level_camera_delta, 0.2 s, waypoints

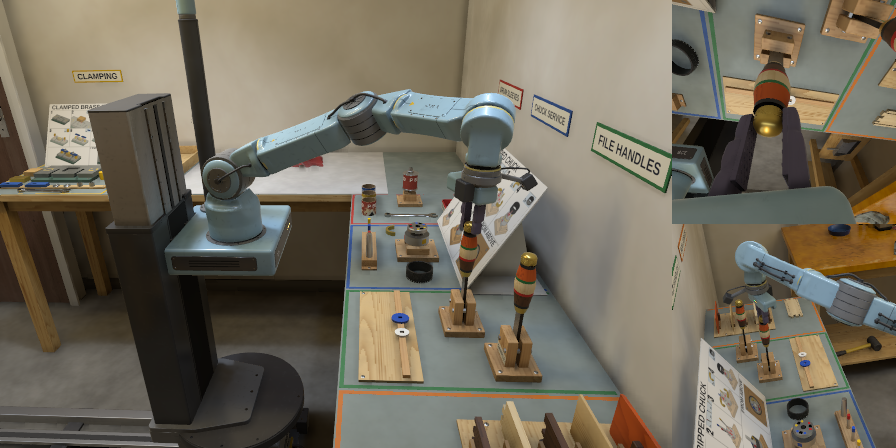R 253 359 783, -2 100 0, 33 0 -94, 24. Base. Camera 592, -1 41 91, 100 2 0

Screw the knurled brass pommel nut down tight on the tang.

R496500499498552499492 B500500500
